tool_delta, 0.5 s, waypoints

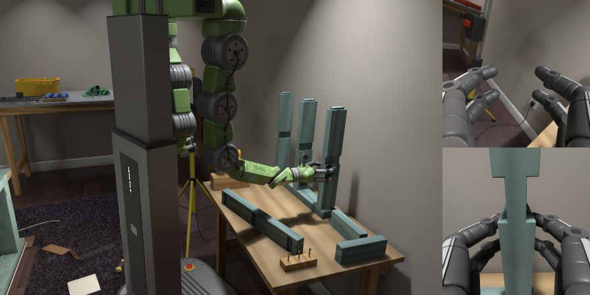R 454 535 1324, 95 -1 31, 31 0 -95, 28, tips 18 -21 147, 18 23 147, -18 23 146, -18 -21 146. L -172 530 1689, 42 6 90, 86 -33 -38, 46, tips 18 31 147, 18 -31 146, -18 -31 146, -18 31 147. Base. Camera 743, 0 31 95, 100 -1 0

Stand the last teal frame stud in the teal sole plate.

R494500499500500500502t500498500i500501500m500502500r500499500 L500499500500500500501i500500500m500500500r500500500 B500500500
